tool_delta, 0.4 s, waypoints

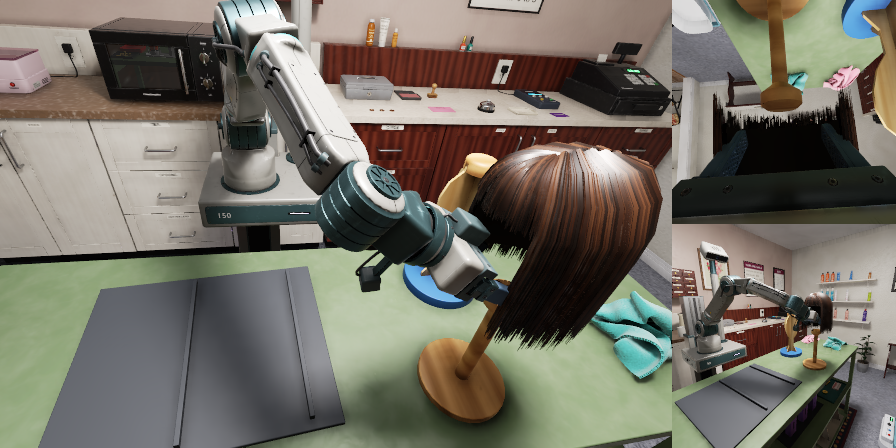R 230 294 308, 86 49 15, -17 0 98, 87. Base. Camera 1389, 5 60 80, 100 -8 0

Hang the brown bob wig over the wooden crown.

R410525481511499506523 B500500500
